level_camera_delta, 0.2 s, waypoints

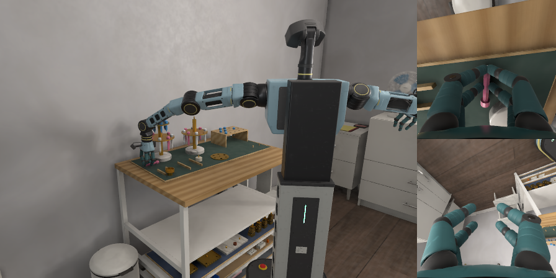R 1071 390 1585, -15 91 39, -93 0 -36, 34, tips 18 -25 131, 19 25 131, -19 25 131, -19 -25 131. L -339 581 1518, -5 100 4, -56 -6 83, 0, tips 19 7 128, 19 -4 128, -19 -11 130, -19 10 130. Base. Camera 606, 0 28 96, 100 0 0

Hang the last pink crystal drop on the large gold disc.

R500500500500500500499t500500500i500500500m500500500r500500500 L507500487500511500500t500491496i500514493m500520489r500479489 B500500500
